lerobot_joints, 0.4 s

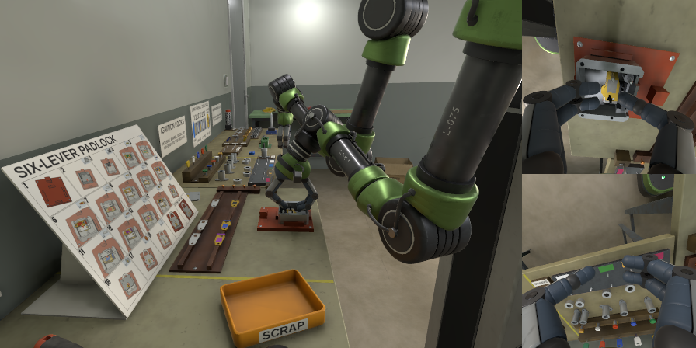R joints 47 9 121 -32 -101 -141, 331 -571 107, 0 0 -100, 17 98 0, 34, tips 0 -26 130, 12 25 131, -12 25 131. L joints -67 8 109 -38 -98 -122, 314 -154 33, 0 0 -100, 100 4 0, 22, tips 0 20 129, 12 -19 131, -12 -19 131. Torso joints 612. Base. Camera 330 602 372, 8 -95 -30, -100 -8 -2
{"right_j1.pos": 46.8, "right_j2.pos": 9.0, "right_j3.pos": 121.3, "right_j4.pos": -31.6, "right_j5.pos": -101.5, "right_j6.pos": -141.2, "right_grip.pos": 27, "right_thumb_x.pos": 0.0, "right_thumb_y.pos": -26.4, "right_thumb_z.pos": 129.6, "right_index_x.pos": 11.5, "right_index_y.pos": 24.7, "right_index_z.pos": 130.6, "right_middle_x.pos": -11.5, "right_middle_y.pos": 24.8, "right_middle_z.pos": 130.6, "left_j1.pos": -66.9, "left_j2.pos": 7.5, "left_j3.pos": 109.1, "left_j4.pos": -37.6, "left_j5.pos": -97.8, "left_j6.pos": -122.5, "left_grip.pos": 17, "left_thumb_x.pos": 0.0, "left_thumb_y.pos": 19.8, "left_thumb_z.pos": 129.2, "left_index_x.pos": 11.5, "left_index_y.pos": -18.9, "left_index_z.pos": 130.6, "left_middle_x.pos": -11.5, "left_middle_y.pos": -19.1, "left_middle_z.pos": 131.0, "t1.pos": 611.6, "forward.pos": 0.0, "left.pos": 0.0, "turn_left.pos": 0.0}

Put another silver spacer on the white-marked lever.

{"right_j1.pos": 46.8, "right_j2.pos": 9.0, "right_j3.pos": 121.3, "right_j4.pos": -31.6, "right_j5.pos": -101.5, "right_j6.pos": -141.2, "right_grip.pos": 27, "right_thumb_x.pos": 0.0, "right_thumb_y.pos": -26.0, "right_thumb_z.pos": 130.3, "right_index_x.pos": 11.5, "right_index_y.pos": 24.4, "right_index_z.pos": 130.5, "right_middle_x.pos": -11.5, "right_middle_y.pos": 24.6, "right_middle_z.pos": 130.6, "left_j1.pos": -65.1, "left_j2.pos": 8.4, "left_j3.pos": 110.9, "left_j4.pos": -37.2, "left_j5.pos": -99.0, "left_j6.pos": -125.4, "left_grip.pos": 17, "left_thumb_x.pos": 0.0, "left_thumb_y.pos": 19.1, "left_thumb_z.pos": 129.1, "left_index_x.pos": 11.5, "left_index_y.pos": -18.1, "left_index_z.pos": 130.6, "left_middle_x.pos": -11.5, "left_middle_y.pos": -18.3, "left_middle_z.pos": 130.9, "t1.pos": 611.6, "forward.pos": 0.1, "left.pos": 0.0, "turn_left.pos": 0.0}
